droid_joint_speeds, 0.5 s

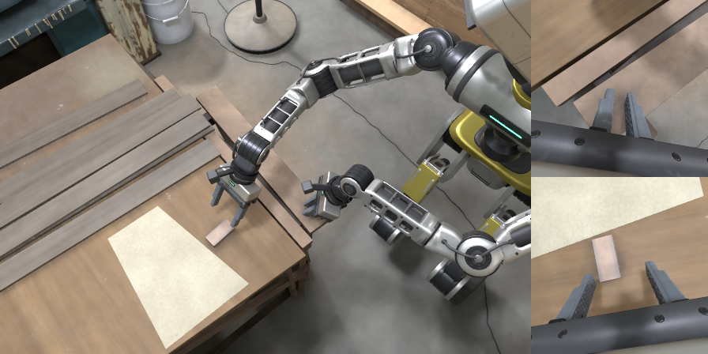R joints 39 47 -32 84 46 -67 -164, 591 -362 50, 56 1 -83, 3 -100 0, 70. L joints 57 -15 -81 70 -142 68 32, 417 -237 17, 31 -39 -86, -78 -62 0, 16. Torso joints 337. Camera 795 121 1133, -28 -40 -87, -75 65 -5

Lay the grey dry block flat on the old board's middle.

[0.10, -0.20, -0.10, -0.32, -0.05, 0.14, -0.13, 0.37, -0.01, 0.00, -0.01, -0.02, -0.01, -0.02, 0.00, 0.85, 0.000]
